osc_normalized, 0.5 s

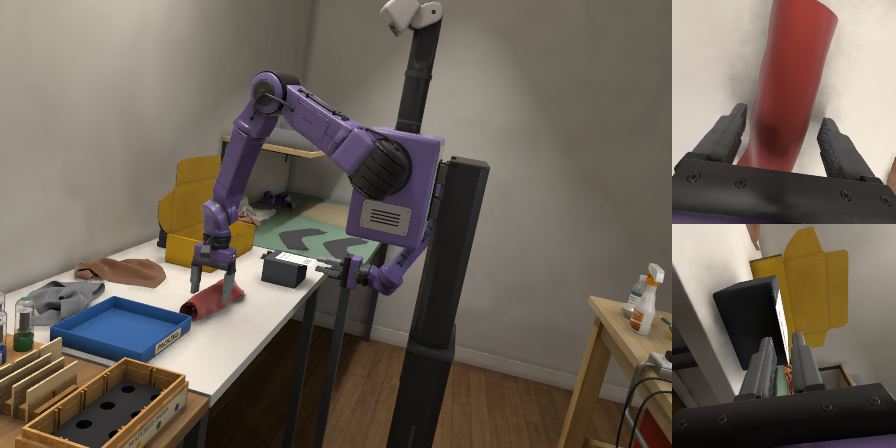R 253 -215 76, 100 0 0, 0 0 100, 20. L 452 116 41, 0 0 -100, 100 -3 0, 78. Base. Camera -79 1309 554, 19 -96 -22, -96 -23 17

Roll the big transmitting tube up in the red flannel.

[-0.042, 0.002, -0.001, 0.004, 0.001, 0.002, 0.52, 0.000, 0.000, -0.060, 0.000, 0.000, 0.000, -0.66, 0.000, 0.000, 0.000]
